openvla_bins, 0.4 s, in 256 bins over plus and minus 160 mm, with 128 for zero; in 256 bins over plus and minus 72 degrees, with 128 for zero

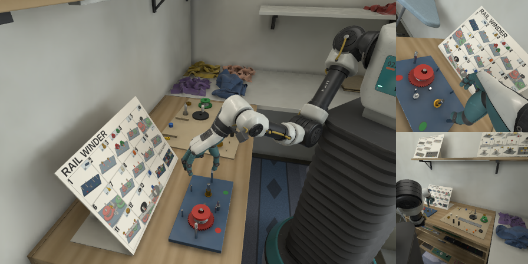R 14 119 806, -1 84 54, -98 10 -18, 66, tips 15 6 124, 24 87 126, 6 87 125, -10 40 66, -22 39 60. Base. Camera 642, 0 -84 -54

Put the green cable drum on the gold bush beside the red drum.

132 91 186 128 152 144 176 128 128 128 128 128 128 128 128 128 128 128 128 128 128 128 128 128 128
